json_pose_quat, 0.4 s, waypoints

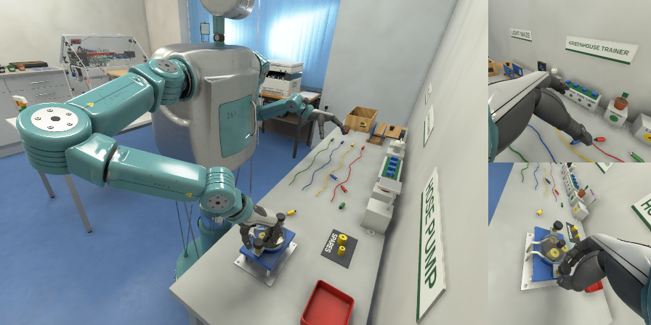R 392 -288 111, 0 -1 -100, 63 78 -1, 32, tips 15 23 124, 24 71 125, 6 71 125. L 396 343 202, 66 -40 -63, -59 -80 -11, 96, tips 15 12 123, 21 -106 124, 4 -106 125. Base. Camera 572 -658 575, -46 74 -49, 83 55 4
{"right": {"position": [0.392, -0.288, 0.111], "rotation": [0.001, 0.332, 0.943, -0.004], "gripper": 0.032, "thumb": [0.015, 0.023, 0.124], "index": [0.024, 0.071, 0.125], "middle": [0.006, 0.071, 0.125]}, "left": {"position": [0.396, 0.343, 0.202], "rotation": [0.086, 0.850, -0.305, 0.422], "gripper": 0.096, "thumb": [0.015, 0.012, 0.123], "index": [0.021, -0.106, 0.124], "middle": [0.004, -0.106, 0.125]}, "base": [0.000, 0.000, 0.000]}

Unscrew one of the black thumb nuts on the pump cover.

{"right": {"position": [0.391, -0.287, 0.111], "rotation": [-0.003, 0.581, 0.814, -0.002], "gripper": 0.033, "middle": [0.007, 0.070, 0.125]}}
